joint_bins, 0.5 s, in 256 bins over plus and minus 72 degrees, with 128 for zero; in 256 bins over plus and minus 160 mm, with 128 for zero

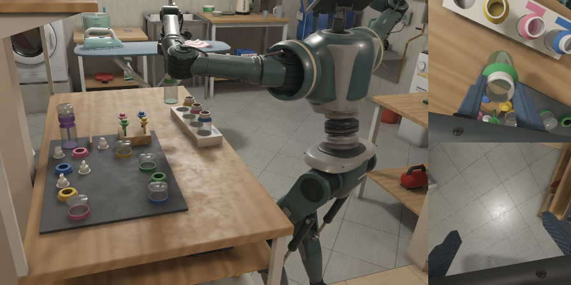R joints -1 113 25 99 -62 107 -161, 346 -436 350, 0 0 -100, 0 100 0, 110. L joints 96 53 -78 88 -88 107 -65, 498 314 237, 1 0 -100, -98 19 -1, 37. Torso joints 417. Base. Camera -602 1170 639, 64 -63 -44, -69 -72 3

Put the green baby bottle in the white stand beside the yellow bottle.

128 128 128 128 128 128 128 255 132 92 121 95 127 123 130 62 129 128 128 128
